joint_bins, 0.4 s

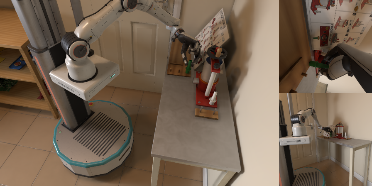R joints -68 57 72 -97 92 29, 516 477 829, 36 -79 -50, 91 41 0, 14, tips 22 49 176, 34 86 178, 9 84 177, -14 57 85, -30 57 77. Torso joints 457. Base. Camera 827 -538 1594, -40 58 -71, 83 56 -1

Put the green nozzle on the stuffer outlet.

128 119 130 128 131 119 1 128 125 129 128 129 129 128 130 129 127 130 125 128 129 126 128 128 128 128
